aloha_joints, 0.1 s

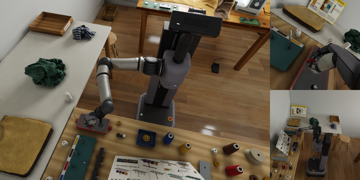R joints 114 86 65 108 -130 -91 126, 461 -460 821, 34 -4 -94, -13 -99 -1, 8, tips 12 27 104, 20 48 105, 6 49 105, -8 36 47. Torso joints 610. Base. Camera 761 -202 1728, -55 -3 -83, -14 99 6
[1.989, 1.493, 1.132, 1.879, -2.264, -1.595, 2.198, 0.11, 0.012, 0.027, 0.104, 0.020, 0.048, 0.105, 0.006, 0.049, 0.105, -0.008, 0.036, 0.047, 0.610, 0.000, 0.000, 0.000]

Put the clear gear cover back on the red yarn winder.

[1.989, 1.493, 1.133, 1.878, -2.263, -1.597, 2.199, 0.11, 0.012, 0.026, 0.104, 0.020, 0.049, 0.105, 0.006, 0.050, 0.105, -0.008, 0.035, 0.047, 0.610, 0.000, 0.000, 0.000]
